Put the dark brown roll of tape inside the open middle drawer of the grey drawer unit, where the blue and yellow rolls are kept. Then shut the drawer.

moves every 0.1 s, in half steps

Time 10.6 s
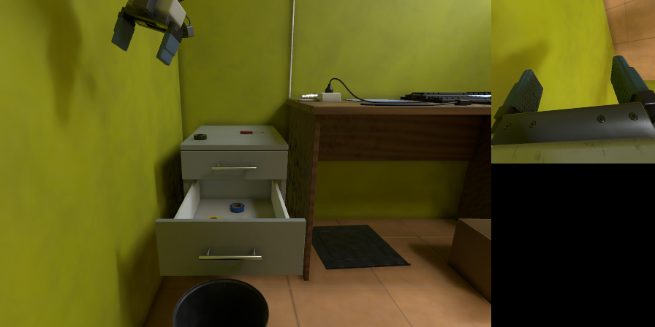C516 R449484394464591478591529471094e565334341

hold
R501502510502498500500
R504506526506496500500
R508512551510492501500
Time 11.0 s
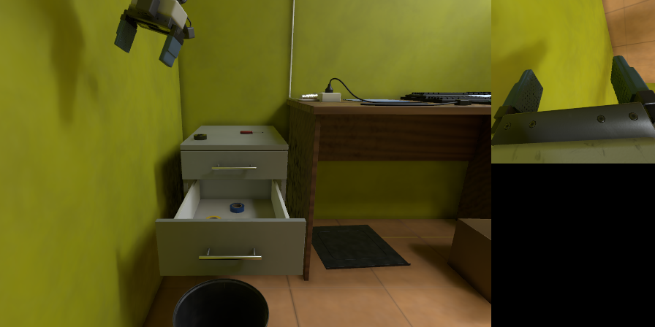C516 R449485397464591480592530474094e565335342

R510518575516488501500
R513524593520484502500
R516528604522482500500
R516528610522480500500
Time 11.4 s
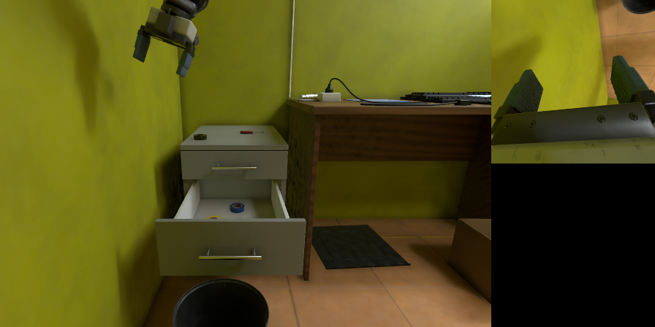C516 R452490417465593489594533490094e563339350

R516530610522480500500
R516530610524482500500
R516530610524482498500
R514532607522482498500
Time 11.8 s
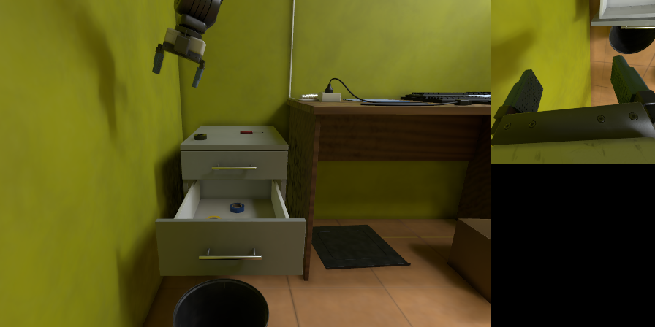C516 R455496440467594499594533508094e561346361

R514532609522482498500
R514534607522482496500
R512534607522482496500
R510536607522482496500
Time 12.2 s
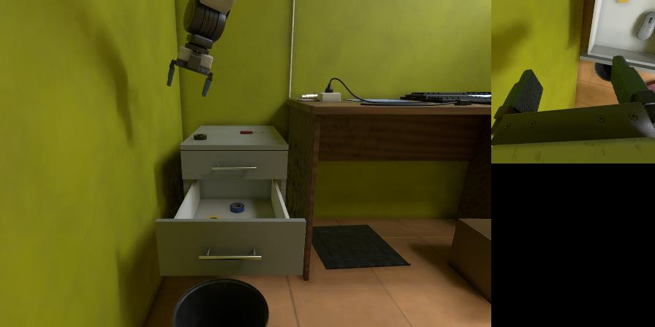C516 R457503463469594509592528526094e558354372

R510538607520482496500
R508540605520484496500
R508540605520484496500
R506542605518484495500
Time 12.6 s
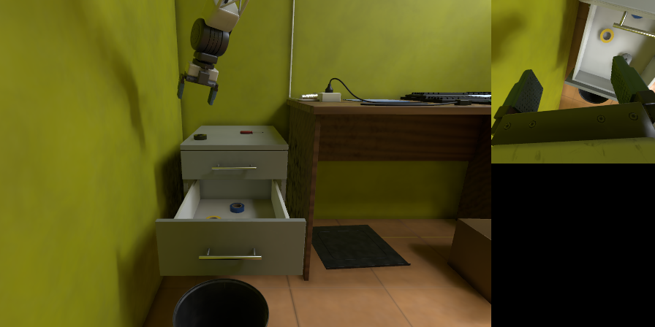C516 R459511485470594519589520541094e556364384

R506544605519484493500
R504546603519484493500
R502548602519486493500
R500550600519486493500
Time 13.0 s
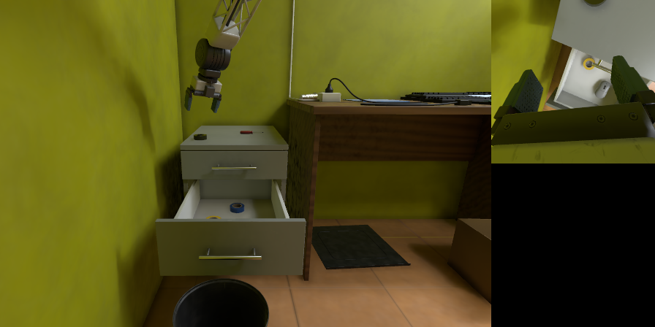C516 R460521507472592527585510552094e553377396

R499554596516486495500
R497550586514488495500
R496544574512492495500
R494534556508494497500
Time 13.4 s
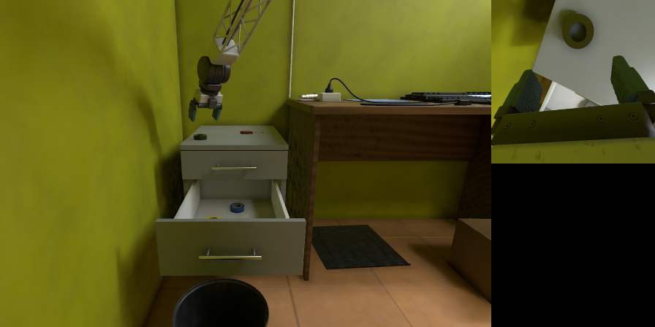C516 R459531524473590534580502560094e550391407

R497526538506496498500
R498514522
hold
hold
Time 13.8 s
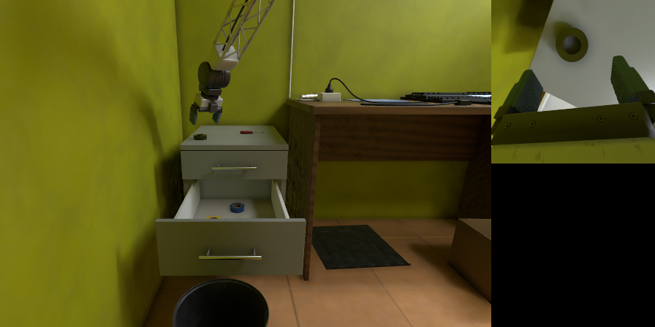C516 R459533528473590535579500561094e549396410

R498500500
hold
R500500500
hold
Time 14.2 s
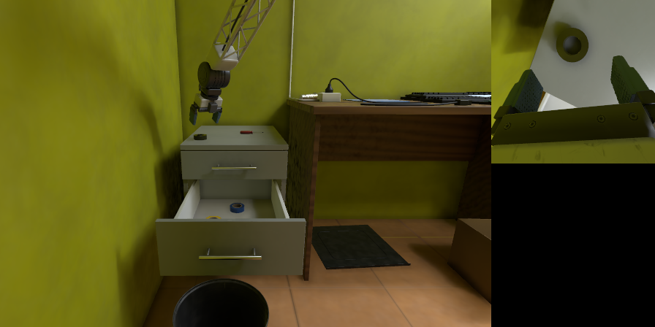C516 R459533528473590535580500561094e549396410

hold
R500498500
hold
hold
hold
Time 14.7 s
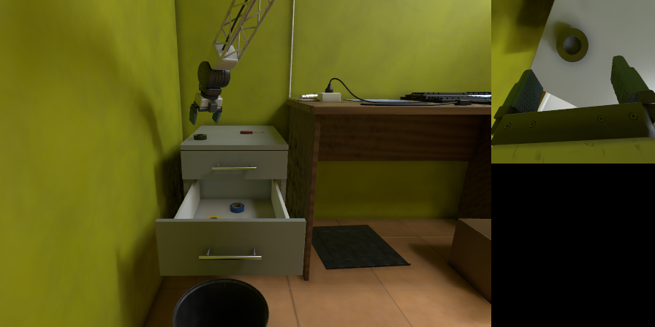C516 R459533528473590535580500561094e549396410

R496512506
R489524515
R480542525
R476550530500500500479
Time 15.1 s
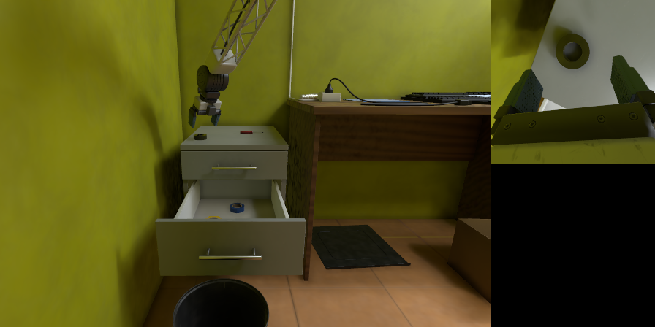C516 R456537531473590535580500561094e547402412

R476556528
R480550527
R487542517
R491528511
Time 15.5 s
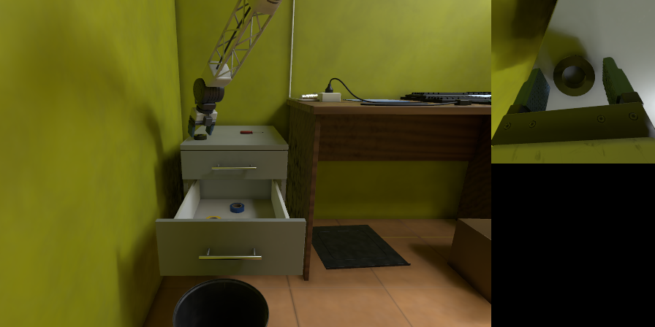C516 R452547536473590535580500561073e544414417

R496514506
hold
hold
R500498500500500500460
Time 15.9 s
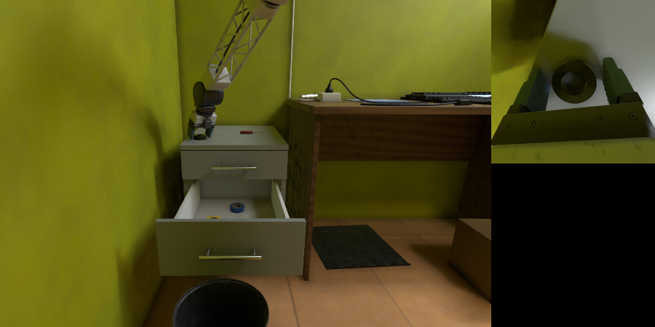C516 R452550537473590535580500561073e543416417

R500500500500500500460
R500500500500500500460
hold
hold
R500500500500500500460
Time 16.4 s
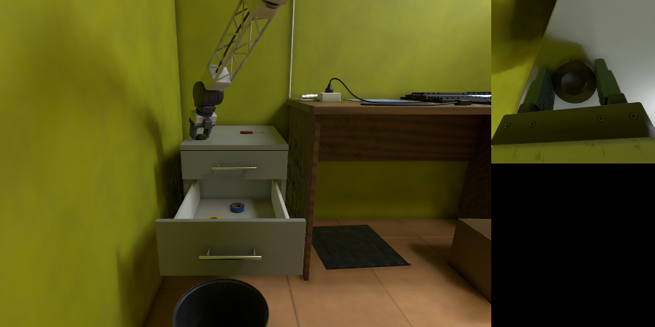C516 R452550537473590535580500561054e543416417

R500500500500500500490
R500500500500500500490
R500498500500500500490
R500490500
R500476498
R504460494
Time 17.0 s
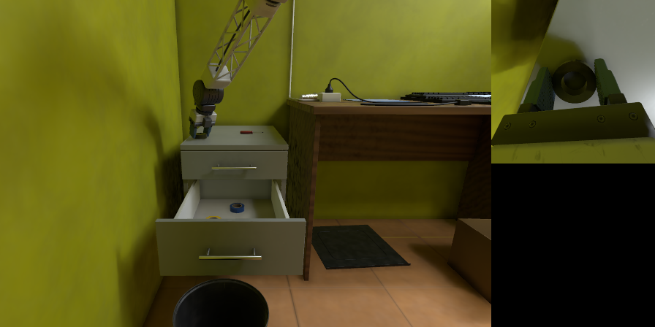C516 R452548537473590535580500561054e544414417

R509450489
R516450481
R518462475
R516474477
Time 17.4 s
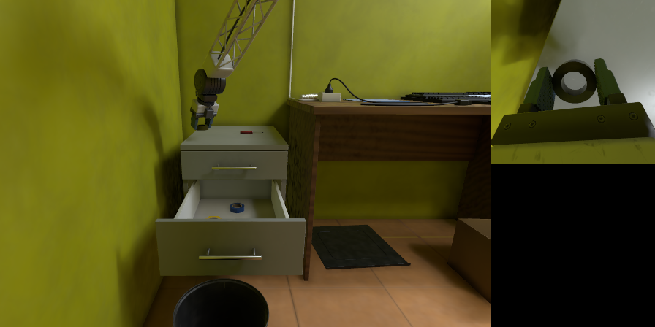C516 R454538533473590535580500561054e546404414

R511484483
R507492492
hold
hold
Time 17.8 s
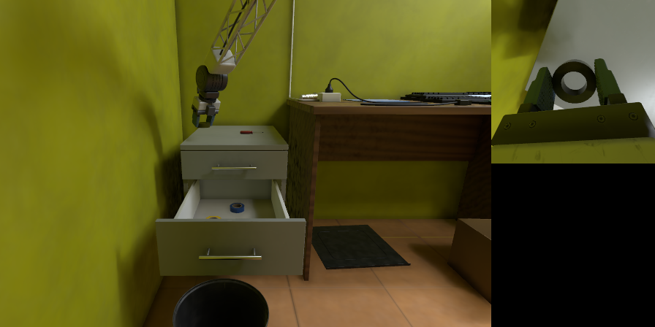C516 R456536531473590535580500561054e548401412

hold
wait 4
R509500487
R522500472
R538498451
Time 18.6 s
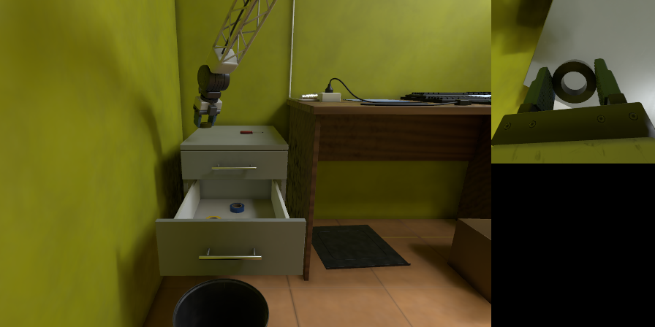C516 R459536527473590535580500561054e549398411

R553500434
R564498421
R569500415
R571506415498500498500
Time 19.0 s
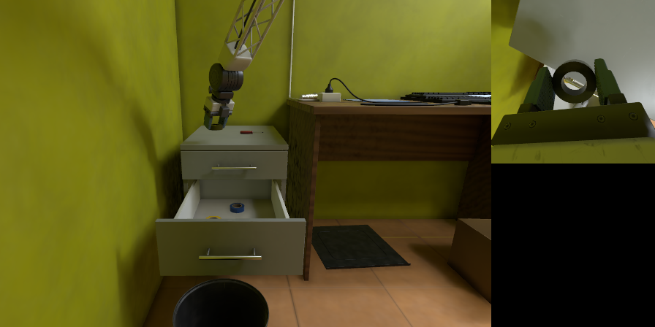C516 R473536511473590535580500561054e555386403

R571514415
R571526417
R568536423
R566554431498502498500
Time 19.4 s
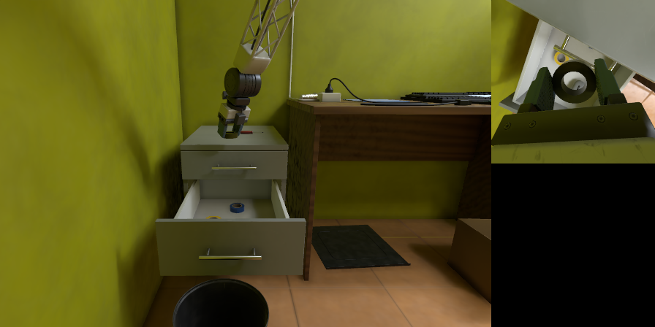C516 R487542494473590535580500560054e560377397

R559568438
R550584450498502500500
R543594463
R534602475500502500500
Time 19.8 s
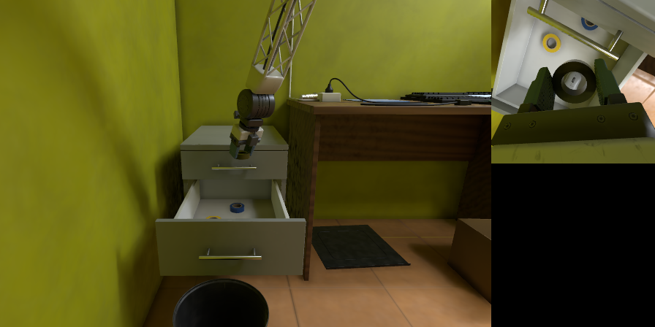C516 R498560485474590534580500559054e561382398

R527606484500502500500e479560540
R518608495e476570544
R514610501500502500500e481582539
R512610505500502500500
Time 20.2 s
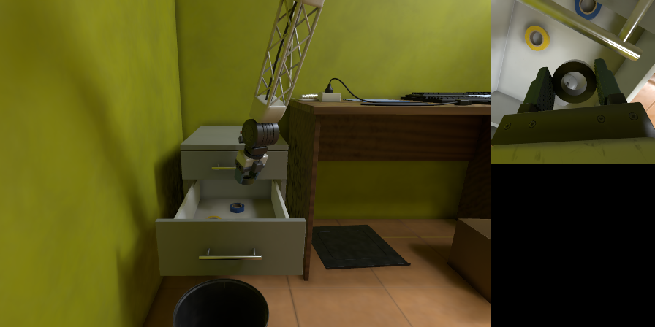C516 R501583484475591534581500558054e557397406

R512610505
R511610507500502500500
R511606509500502500500
R509600511
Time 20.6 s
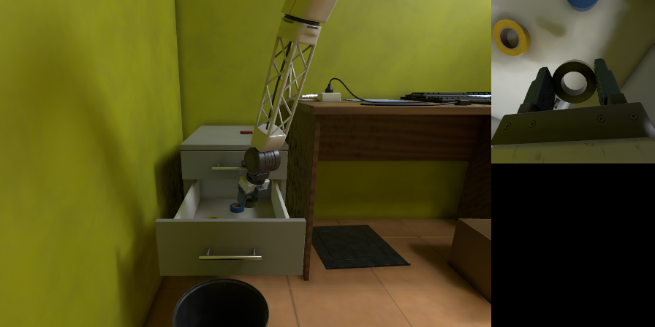C516 R504605485476591534582500557054e554416414

R505590514
R503574514e490564529
R501554512
R502540506
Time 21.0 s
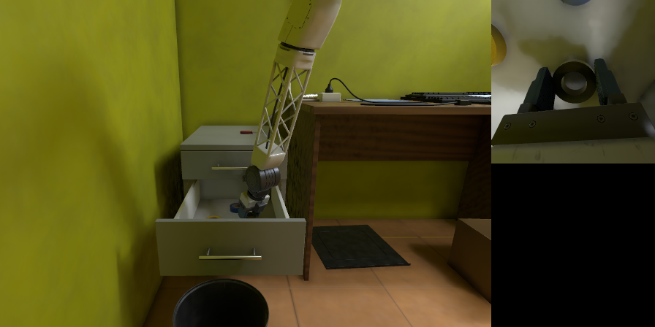C516 R504619488476591535582500557054e551430419

R500528502500500500521
R500514500
hold
hold
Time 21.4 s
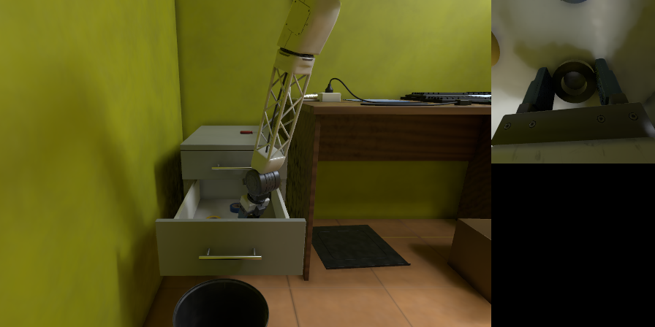C516 R504622488476591535582500557063e551433420

R500504500
hold
hold
hold
R500484498
